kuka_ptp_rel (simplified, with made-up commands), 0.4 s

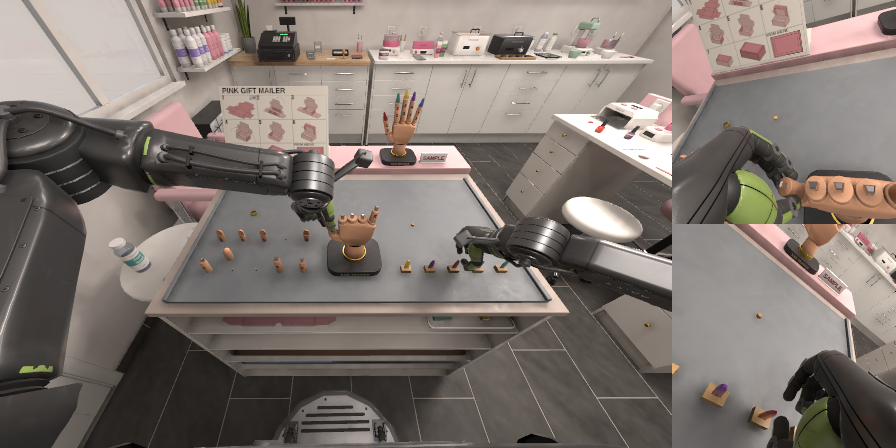R joints 75 79 -89 124 -132 61 -117, 437 -333 61, -1 0 -100, 99 -11 -1, 8, tips 17 30 106, 18 64 108, 6 43 74, -10 40 66, -21 39 60. L joints 108 21 -106 109 69 -79 126, 481 10 156, 2 -28 -96, -88 -46 12, 11, tips 15 -32 124, 24 -59 125, 6 -58 125, -10 -43 56, -22 -42 51. Torso joints 412. Base. Head -1 46. Camera 103 -4 542, 70 -1 -72, -2 -100 0

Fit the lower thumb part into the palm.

R: PTP_REL {A1 -0.11, A2 -0.05, A3 -0.08, A4 -0.26, A5 -0.02, A6 -0.24, A7 -0.08}
R: GRIP(8.7)
L: PTP_REL {A1 -1.30, A2 -1.13, A3 -1.55, A4 -0.39, A5 -1.75, A6 1.35, A7 1.85}
L: GRIP(0.0)
